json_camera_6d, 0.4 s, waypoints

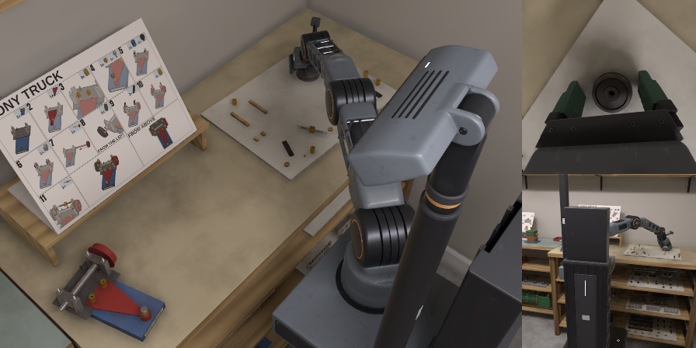R 136 -316 1791, -4 11 99, 100 -6 5, 84. Base. Camera 1186, 0 -65 -76
{"arm": {"position": [0.136, -0.316, 1.791], "rotation": [-0.061, -0.992, 0.106, 0.997, -0.056, 0.048], "gripper": 0.084}, "base": [0.000, 0.000, 0.000]}

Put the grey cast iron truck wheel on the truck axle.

{"arm": {"position": [0.136, -0.315, 1.792], "rotation": [-0.062, -0.992, 0.106, 0.997, -0.057, 0.048], "gripper": 0.044}, "base": [0.000, 0.000, 0.000]}
